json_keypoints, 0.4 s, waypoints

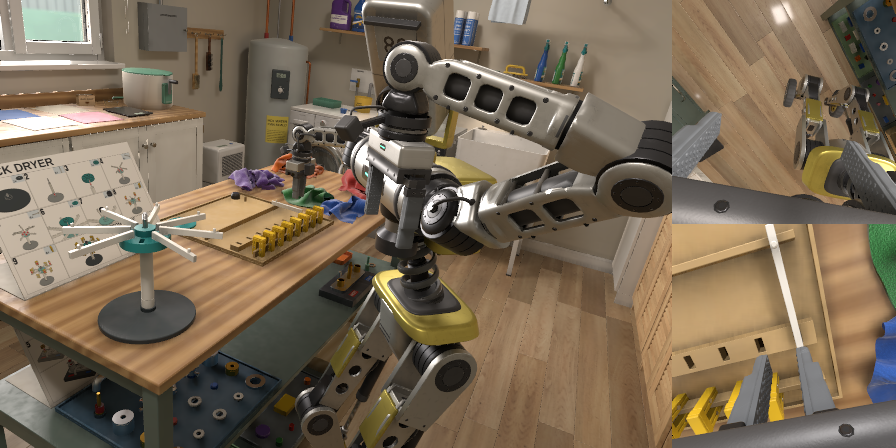R 88 -670 95, 0 0 -100, -72 -69 0, 24. L 198 277 388, 0 0 -100, 0 -100 0, 110. Base. Camera 478 857 631, -31 -88 -37, -95 29 11
{"right": {"points": [88.1, -670.6, 214.6, 104.2, -655.0, 94.7, 72.4, -685.2, 94.5]}, "left": {"points": [198.5, 277.0, 507.7, 198.5, 211.9, 387.7, 198.5, 341.9, 387.6]}, "base": [0.0, 0.0, 0.000]}

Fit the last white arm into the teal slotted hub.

{"right": {"points": [77.9, -682.0, 202.1, 93.7, -666.7, 82.1, 62.9, -698.0, 82.1]}, "left": {"points": [198.6, 277.0, 507.7, 198.6, 212.0, 387.7, 198.6, 342.0, 387.7]}}
